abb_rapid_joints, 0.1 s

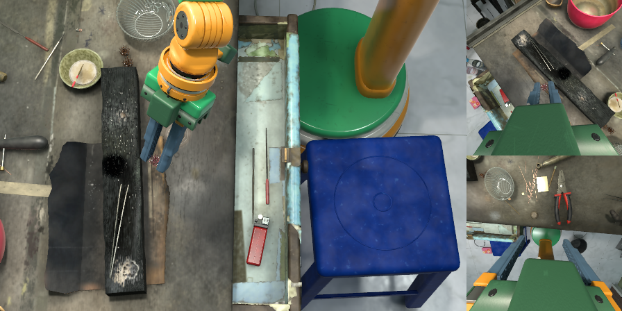R joints 95 -3 -76 96 96 -103 101, 274 50 183, 0 0 -100, 0 -100 0, 80. L joints 97 -8 112 106 115 48 125, 359 453 84, 29 40 -87, 83 -56 2, 16. Torso joints 733. Camera 260 739 947, -1 -32 -95, -100 -2 1
T_ROB_R: MoveAbsJ [94.6,-3.4,-75.7,95.9,96.1,-103.4,100.6], vmax, fine, tool0;
T_ROB_R: g_MoveTo 80.0;
T_ROB_L: MoveAbsJ [97.4,-8.0,112.3,106.2,115.5,47.9,124.9], vmax, fine, tool0;
T_ROB_L: g_MoveTo 16.1;
Set_torso [732.7];

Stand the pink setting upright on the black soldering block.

T_ROB_R: MoveAbsJ [94.6,-3.4,-75.7,96.0,96.1,-103.5,100.7], vmax, fine, tool0;
T_ROB_L: MoveAbsJ [96.7,-6.8,112.7,98.0,110.7,44.9,132.8], vmax, fine, tool0;
T_ROB_L: g_MoveTo 12.3;
